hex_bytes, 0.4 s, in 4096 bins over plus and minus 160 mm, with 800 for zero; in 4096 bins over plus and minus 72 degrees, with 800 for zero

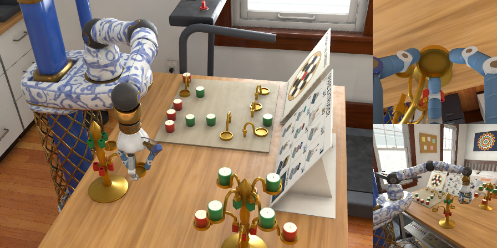R -200 888 1029, -1 100 1, -91 0 -42, 40, tips 0 -29 146, 25 14 146, -23 13 146. Base. Camera 1050, -4 58 81, 100 6 0

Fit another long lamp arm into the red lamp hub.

7FFD20836800803984D28800800800800800800800800800800800800
